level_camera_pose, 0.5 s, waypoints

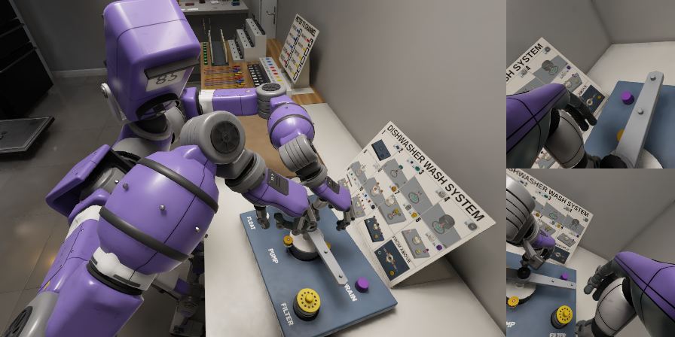R 49 398 293, 0 100 0, 100 0 -10, 39, tips 15 20 125, 24 74 126, 6 74 126, -10 40 66. L 195 565 423, 0 100 0, -96 0 30, 42, tips 8 -18 124, 23 -75 125, 7 -75 125, -10 -40 66. Base. Camera 730, 0 66 75, 100 1 0
R512600323500600500600500490039t500500500i500500500m500500500r500500500 L549641356500600500404500530042t500500500i500500500m500500500r500500500 B500500500

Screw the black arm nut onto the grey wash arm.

R512600323500600500600500490040 L542641351500600500404500529043t511501500i500501500
